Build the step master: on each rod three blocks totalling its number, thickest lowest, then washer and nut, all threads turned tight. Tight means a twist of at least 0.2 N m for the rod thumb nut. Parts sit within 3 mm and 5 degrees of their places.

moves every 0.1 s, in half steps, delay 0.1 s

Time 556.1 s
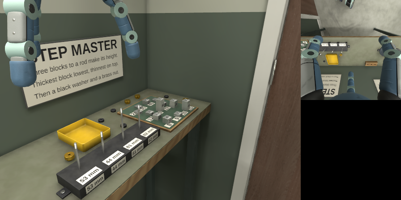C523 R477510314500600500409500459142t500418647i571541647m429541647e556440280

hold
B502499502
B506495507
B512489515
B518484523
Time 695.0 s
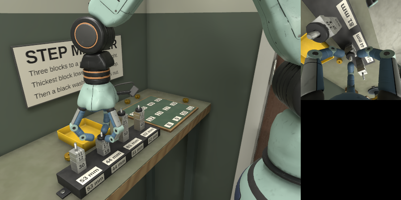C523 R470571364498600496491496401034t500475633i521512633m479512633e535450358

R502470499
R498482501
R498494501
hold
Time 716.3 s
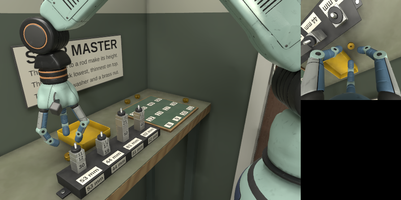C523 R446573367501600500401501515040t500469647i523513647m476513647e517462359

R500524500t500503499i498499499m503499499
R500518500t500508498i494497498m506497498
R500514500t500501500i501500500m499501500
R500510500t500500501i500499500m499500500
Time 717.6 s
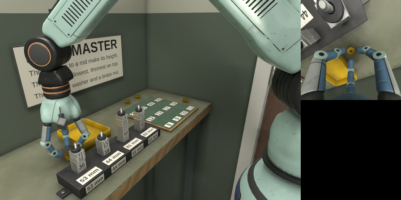C523 R446581367501600500400501510035t500475646i522513647m478513646e514465359

R500524500
R500520500
R500512500t500505500i495497499m503498500
R500508500i495497499
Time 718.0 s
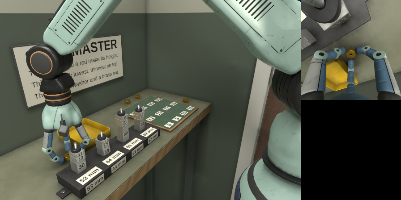C523 R446585367501600500400501510035t500475646i522513647m478513646e512467360

R500506500t500505500i495497500m503498500
Rt500505500i496498500m503498500
Rt500505500i496498500m503498500
Rt500499500i499500500m504498500
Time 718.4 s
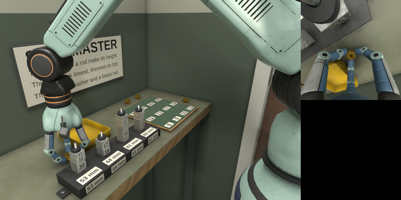C523 R446586367501600500400501510023t500481647i517510647m482510646e512468360

Rt500501500i499499500m500501500
Rt500506497i493495496m506497497
R500494500t500511495i487492493m511494494
R500484500501498502500
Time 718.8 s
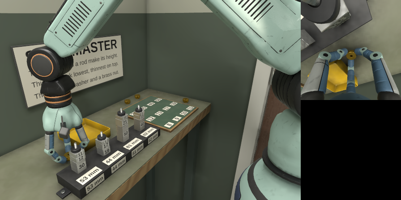C523 R446586367501600500400501510021t500483646i516509646m483510646e512468360

R500472500501488502500
R500464500500474500500t500508497
R500458500500458500500
R500454500500444500500
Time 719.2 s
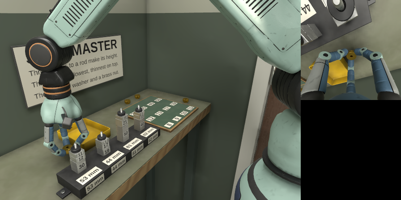C523 R446580367500600500400500496020t500483646i515509646m484510646e514465359

R500452500500428500500t500509496m511493495
R500450500500418500500t500511495i487492493m512492494
R502450499500412500500t500512495i485491492m514492493
R506454498500410500500t500513494i484491491m514492492
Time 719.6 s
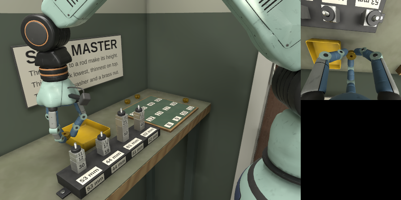C523 R446569367500600500417500444019t500483646i515509646m484509646e519461359

R510456498500408500500t500512494
R516458498502406499500
R525464497502406499500
R531470497500406500500
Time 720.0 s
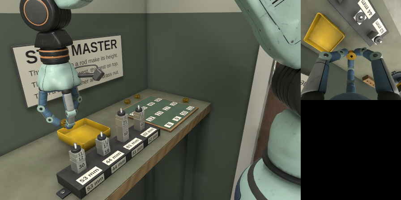C523 R449560367500600500473500404019t500484646i515509646m484509645e524456358

R537474497499406498500
R544478496499406498500
R547486495500406500500
R551492494500408500500
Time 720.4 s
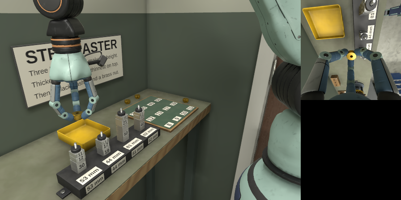C523 R458554366501600500542499409019t500484646i515509646m484509645e532451357

R553504493500414500500
R549516494500424500500
R535528497500448500500
R519532499499472498500
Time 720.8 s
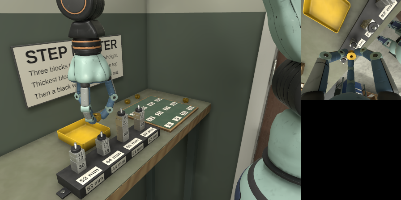C523 R469556365500600500586500449019t500484646i515509646m484509645e540447356

R508526499499488498500t500510496i487491493m512494494
R502516499t500508497i489492495m510495496
hold
Ri489493494
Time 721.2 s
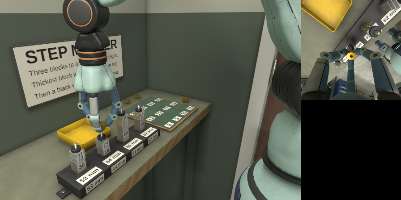C523 R470561364501600499590499457020t500483647i516509646m484510646e539447356

Rt500509496
hold
R500502500
R499506503
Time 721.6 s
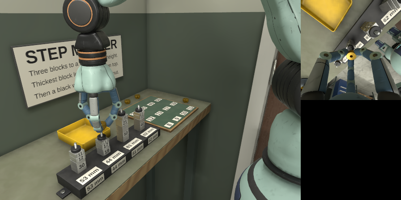C523 R470561364501600499590499456020t500483647i515509646m484510646e539447356

R497512503
R497514503
R500512500
R502512499
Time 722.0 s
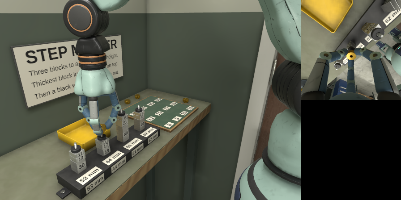C523 R470564365501600499590499456020t500483647i515509646m484510646e538448357

R500512500
R498508501
R500504500
Rt500509495i487493493m512492493
Rt500511495i486492493m513491493
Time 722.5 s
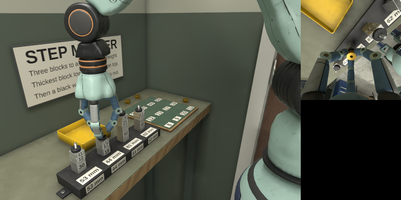C523 R470566365501600499590499456019t500484646i515509646m484509646e536449357

Rt500512494i484491491m515491491
Rm515491492
R500502500500508500500
R500502500500548500500
R501502502499592498500
R503502501499612498500
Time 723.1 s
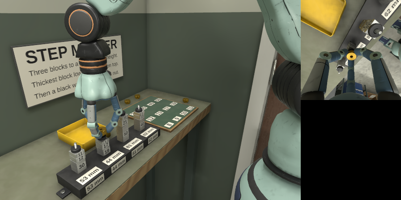C523 R470566365501600499577499436019t500484646i515509646m484510646e537449357

R502502499500616500500
R502502499500616500500
R502502499500614500500
R500502500499618498500
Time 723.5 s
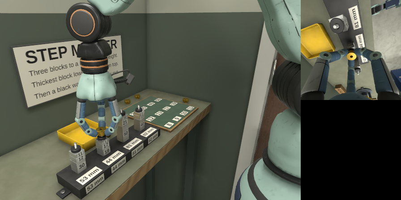C523 R470566365500600499501499400019t500484646i516508646m484510646e537448357

R500502500499616498500
R500502500500616500500i483493492m513489492
R499502498500616500500
R499502498500616500500
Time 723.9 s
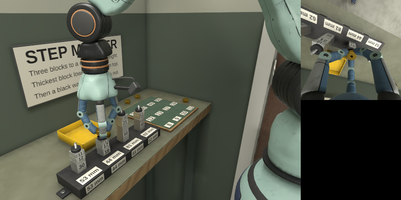C523 R471566365500600499425500434019t500484646i516508646m484510646e537448357

R499504498500616500500
R499504498500616500500
R498502501500616500500
R498502501500618500500
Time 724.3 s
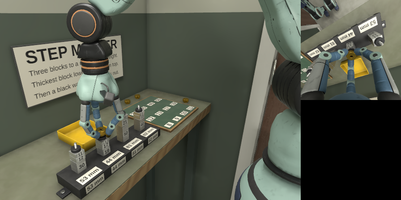C523 R471566364500600500401500515019t500484646i515509646m484509646e537448357

R498504501500616500500
R498504501500616500500
R498502501500616500500
R498502501500616500500
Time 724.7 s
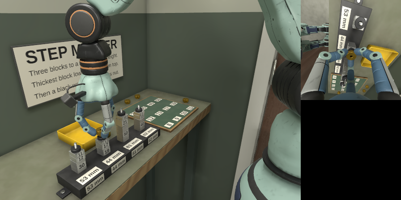C523 R470566364500600501448500585019t500483646i515509646m484509645e537448356

R498504501500616500500
R498504501500618500500
R499502503500616500500
R499504503500616500500
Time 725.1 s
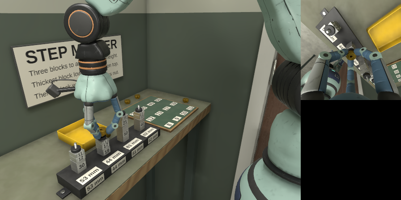C523 R470566364501600501532499595019t500483646i515509646m483509646e536448356

R499504503500616500500
R501502502500616500500
R501504502500608500500t500509496i488495494m511493494
R501504502499580498500t500503498i496498498m504498498
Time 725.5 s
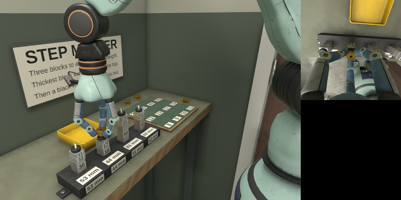C523 R470566365501600500593499538019t500483646i515509646m483509646e536449357

R500504500499542498500t500499500i501500500m499500500
R500504500500508500500t500497500i503501500m497501500
R500502500500478500500t500495500i504503500m496502500
R500500500500438500500t500496500i503502500
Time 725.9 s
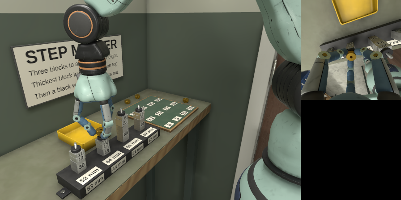C523 R470566365501600500599499515024t500481646i517510646m481510646e536449357

R499500498500404500500t500497500i503502500m499501500
R501500497500388500500t500498500
R502498499500386500500m500501501
R502498499500384500500t500499501
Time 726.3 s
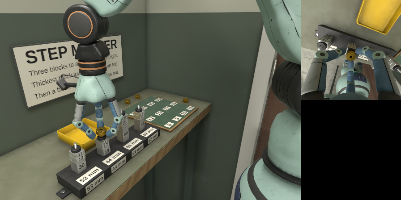C523 R470566364501600501565499576031t500477646i520512646m479511646e536449357

R502498499500384500500
R500498500498384501500t500499500i501500500
R501498502498382501500
R501498502500384500500
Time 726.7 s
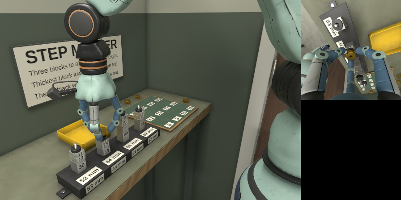C523 R470566364500600500483500599032t500476647i521512646m479512647e537448357

R501498502500384500500
R500498500500384500500
R500500500500384500500
R500500500500382500500
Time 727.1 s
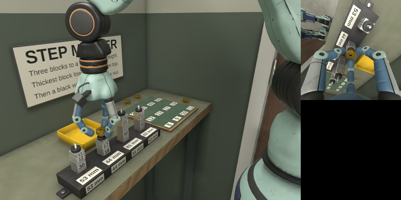C523 R470565365500600500414500551033t500475646i521512646m479512647e537448357

R500500500500384500500
R500500500500384500500
R500500500502382499500
R500500500502384499500
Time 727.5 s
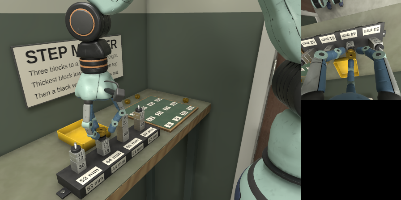C523 R470565365500600500406500466033t500475646i521512646m479512647e537448357

R500500500500386500500
R500500500500386500500
R500500500500382500500
R500500500500382500500
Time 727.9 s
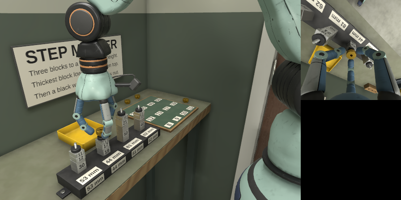C523 R470565365500600500466500406033t500475646i521512646m479512647e537448357

R500500500500386500500
R500500500500384500500
R500500500500386500500
R500500500500384500500
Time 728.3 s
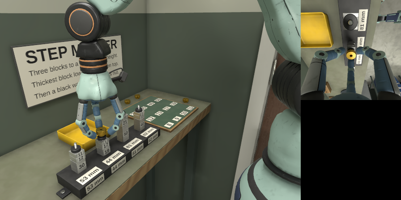C523 R470565365501600500550499413033t500475646i521512646m479512647e537448357

R500500500501390502500t500504500i496498500m504497500
R500500500501420502500
R500500500500452500500t500504501m505497500
R500500500500478500500t500504500i496498500m505497499
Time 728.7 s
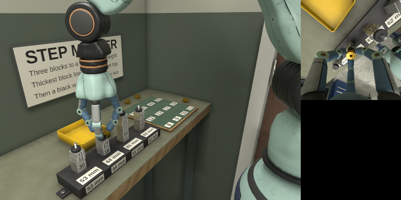C523 R470565365500600500594500465026t500479646i518510646m482510647e537448357

Rt500505500i496498500m501500499
Rt500505500i500500501
Rt500502499i497499498m504498498
R500500500500508500500t500505497i492495496m511495496
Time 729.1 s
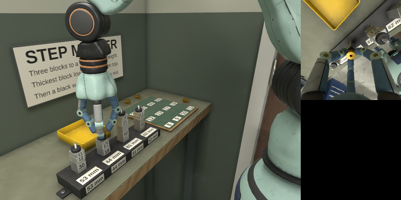C523 R470565365500600500596500470023t500482647i517510647m482510647e537448357

R500500500500550500500t500508495i488492493m515492493
R500500500500594500500i488493494m513493494
R501500502500614500500t500509496i487494494m512492494
R501500502499618498500t500510496i485494493m513491493
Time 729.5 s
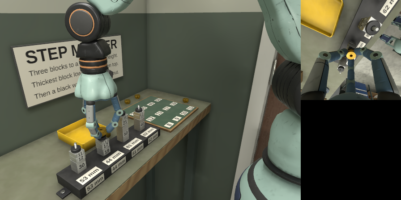C523 R470565364500600500572500430020t500483646i517508646m484509646e537448357

R501500502499618498500t500511495i484493492m515490492
R500500500500618500500t500512494i483492491m516490491
R500500500500618500500
R500500500500618500500
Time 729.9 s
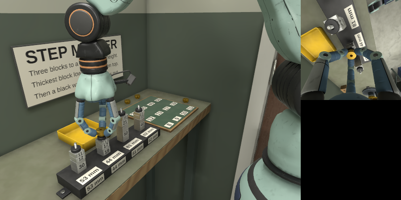C523 R470565365500600500490500400019t500483646i516509646m484509646e537448357

R500500500500618500500
R500498500500618500500
R500500500500618500500
R500500500500618500500
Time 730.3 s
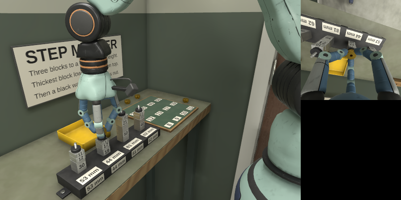C523 R470565365500600500417500445019t500483646i516509646m485509646e537448357

R500500500500620500500
R498500501500620500500
R498500501500618500500i482493491m515490492
R498500501500618500500
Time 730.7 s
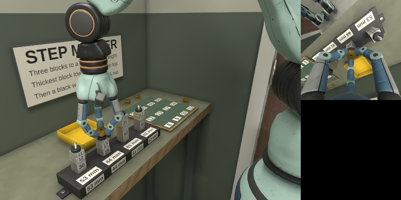C523 R470566365501600500405500530019t500483646i516508646m485509646e537448357

R498500501500620500500
R498500501500618500500
R498500501500618500500
R498500501501620502500
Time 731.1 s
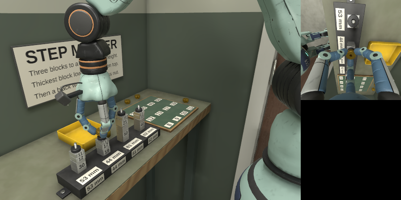C523 R470566364501600500464500593019t500483646i516508646m484508646e537448357

R498500501501618502500
R499500503500618500500
R499500503500618500500
R500500500500620500500
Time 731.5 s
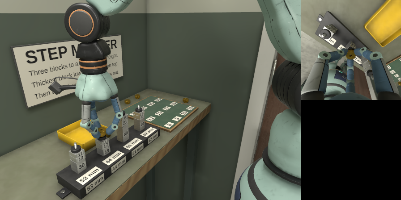C523 R470566364501600500550500587019t500483646i515509646m483508646e537448357

R500500500500618500500
R499500503500612500500t500509496i488495494m513493494
R501500502501580502500t500503499i496498498m504498498
R501500502501542502500t500499500i501500500m499500500
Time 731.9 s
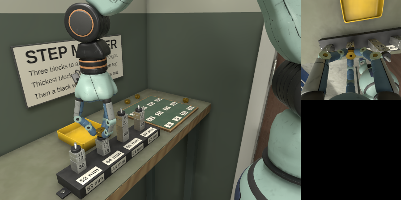C523 R470566364501600500598499521020t500483646i515509646m483508647e537448357

R500500500500506500500t500497500i503501500m498501500
R498500501500478500500t500495500i504503500m496502500
R500500500500438500500i503502500
R500500500502402499500t500498500
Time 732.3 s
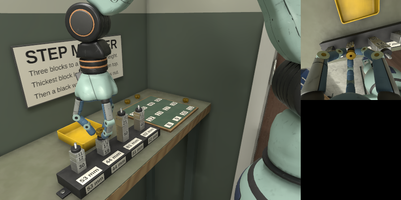C523 R470566365500600500597500524028t500478646i519511646m480510647e537448357

R500500500502388499500t500499500m499501500
R500500500500386500500t500499500i501501500m500501500
R500500500498384501500m500501500
R500500500500384500500
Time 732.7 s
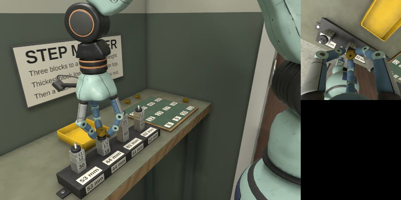C523 R470566365500600500547500588031t500476646i520512646m479511647e537448357

R500500500500384500500
R500500500500384500500i501500500
R501500502500384500500
R500500500500382500500
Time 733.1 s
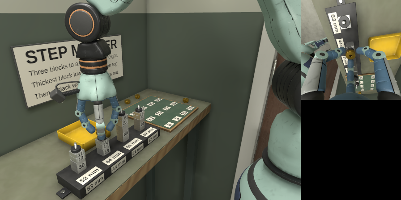C523 R470566365500600500463500593032t500476646i521512646m479511647e537448357

R500500500500384500500
R500500500500384500500
R500500500500384500500
R500500500500384500500
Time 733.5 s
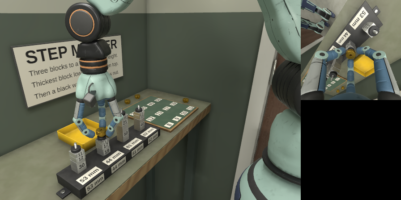C523 R470566365500600500405500531032t500476646i521512646m479511647e537448357

R500500500500384500500
R500500500500386500500
R500500500500386500500
R500500500500384500500
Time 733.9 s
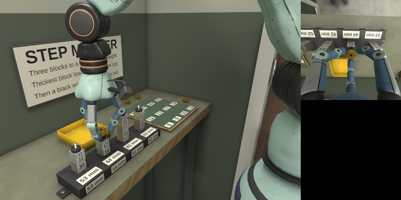C523 R470566365500600500415500447032t500476646i521512646m479511647e537448357

R500500500500384500500
R500500500500382500500
R500500500501382502500
R500500500501384502500
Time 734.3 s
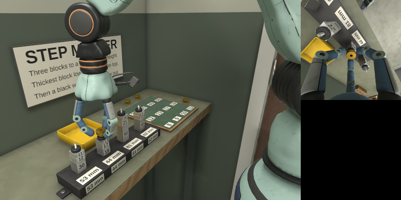C523 R470566365501600499486500401032t500476646i521512646m479511647e537448357

R500500500500384500500
R500500500502386499500
R500500500500384500500
R500500500500388500500t500505500i496498500m505498499
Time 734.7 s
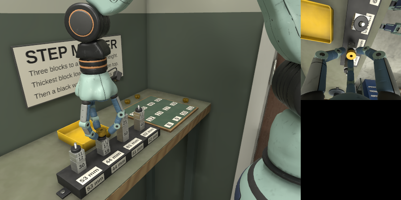C523 R470566365501600500567500426032t500476646i521512646m479511647e537448357

R500500500500418500500
R500500500500452500500t500505500m505498500
R500500500500480500500t500505500i496498500m504498500
Rt500505500i496498500m500501500
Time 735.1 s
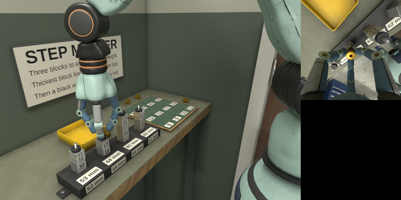C523 R470566365501600500595499470024t500481647i518510646m483510647e537448357

Rt500499500i496498500
R502502499500500500500t500503498i497498498m505497497
R502502499500508500500t500508496i492495495m512493495
R500500500500550500500t500511495i490494494m514492494
R500500500500594500500i490495495m512493495
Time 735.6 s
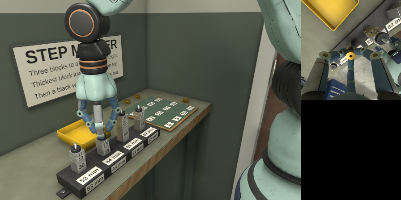C523 R470566365501600500595499468020t500482646i516508646m484509646e537448357

R500500500500614500500i488496495m512492494
R500500500500616500500t500511495i486495494m513490493
R500500500500618500500t500512494i485494492m514489491
R500500500500618500500t500513494i484493492m515488491
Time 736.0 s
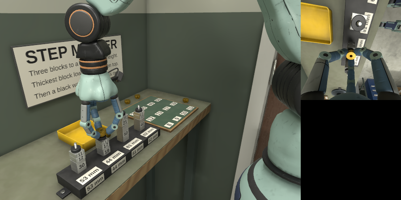C523 R470566365501600500545500410019t500483646i516508646m485510646e537448357

R500500500500618500500
R498500501500620500500i484494492
R498500501500618500500
R498500501500620500500
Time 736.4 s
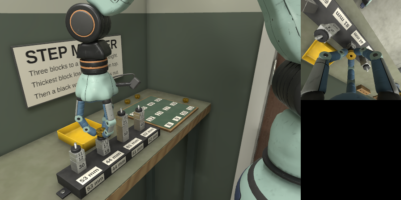C523 R470566365500600500459500409019t500483646i516508646m485509646e537448357

R498500501500618500500
R498500501500620500500
R498500501500620500500
R498500501500618500500
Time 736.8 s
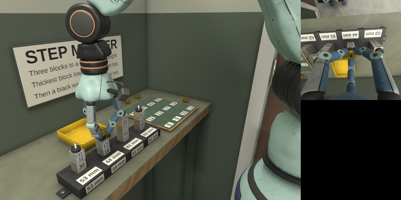C523 R470566364500600500403500476019t500483646i516508646m485509646e537448357

R499500503500618500500
R499500503500618500500
R499500503500618500500i483495492m514488492
R499500503500620500500
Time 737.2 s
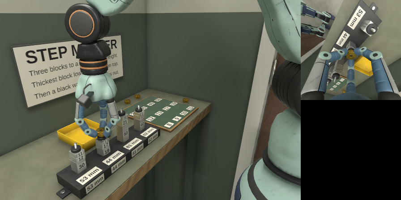C523 R470566364501600500420500560019t500483646i516508646m485509646e537448357

R499500503500618500500
R501500502500618500500
R501500502500618500500
R501500502500620500500
